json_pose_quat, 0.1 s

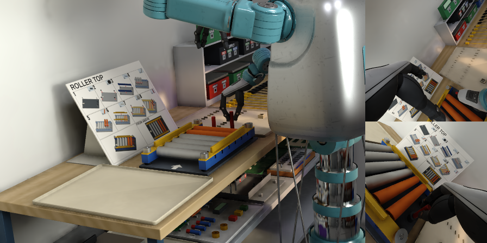R 392 40 83, 3 6 -100, 87 49 5, 6, tips 15 38 125, 21 60 125, 4 57 125. L 412 88 336, 0 0 -100, -100 0 0, 96, tips 15 12 123, 21 -106 124, 4 -106 125. Base. Camera -1041 1469 623, 74 -62 -26, -66 -75 -8
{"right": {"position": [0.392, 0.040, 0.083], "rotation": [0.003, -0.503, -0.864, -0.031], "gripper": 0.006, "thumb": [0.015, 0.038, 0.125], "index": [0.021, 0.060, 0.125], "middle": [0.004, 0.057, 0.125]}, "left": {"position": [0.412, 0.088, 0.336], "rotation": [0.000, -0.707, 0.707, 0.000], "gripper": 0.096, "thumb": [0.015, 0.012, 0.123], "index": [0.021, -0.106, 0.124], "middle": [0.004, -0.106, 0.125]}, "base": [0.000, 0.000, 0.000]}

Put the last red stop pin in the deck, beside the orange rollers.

{"right": {"position": [0.392, 0.040, 0.079], "gripper": 0.000, "thumb": [0.016, 0.045, 0.122], "index": [0.021, 0.055, 0.124], "middle": [0.004, 0.054, 0.124]}, "left": {"position": [0.412, 0.089, 0.336]}}
